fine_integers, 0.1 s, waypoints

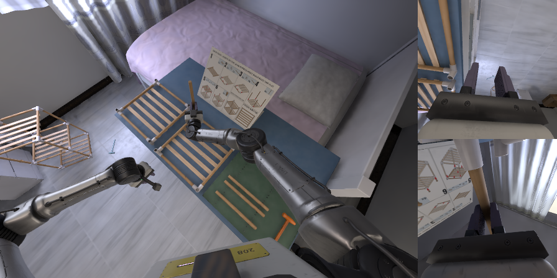R 687 -7 120, 99 -11 2, 11 99 -1, 14. L 340 259 118, 1 0 -100, -63 78 -1, 34. Base. Camera 216 -10 785, 36 -6 -93, -17 -98 0
68737,-708,11955,837,15504,-940,1441,33964,25947,11807,-10401,29605,-94,3441,0,0,0

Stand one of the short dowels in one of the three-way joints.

68187,-736,9493,905,15594,-862,0,33744,25975,11809,-10305,29681,42,3441,-16,31,5
